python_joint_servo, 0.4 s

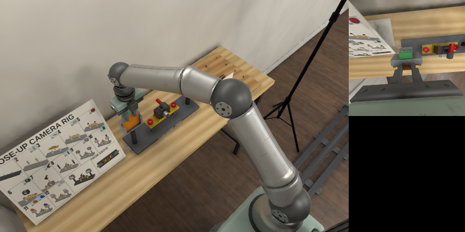R joints -6 38 14 74 -9 69 19, 633 146 228, 0 0 -100, 1 -100 0, 23. Torso joints 577. Base. Camera 88 425 1060, 42 -39 -82, -67 -74 1
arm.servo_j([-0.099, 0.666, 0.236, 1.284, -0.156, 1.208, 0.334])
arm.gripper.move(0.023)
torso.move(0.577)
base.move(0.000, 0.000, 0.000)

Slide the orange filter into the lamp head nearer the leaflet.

arm.gripper.move(0.035)
